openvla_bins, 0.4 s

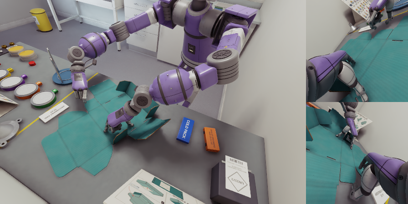R -341 -10 721, -8 84 54, 34 54 -77, 31, tips 15 15 108, 16 79 109, 6 44 74, -10 40 66. L -156 117 645, -9 67 73, 95 -16 27, 74, tips 15 15 121, 15 -105 124, 6 -43 74, -10 -40 66. Base. Camera 1378, 8 -67 -74

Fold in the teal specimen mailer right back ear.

129 135 134 126 127 129 83 128 128 128 128 128 128 128 128 128 128 128 128 128 128 128 128 128 128 199 128 128 128 128 126 127 128 128 128 128 128 128 128 128 128
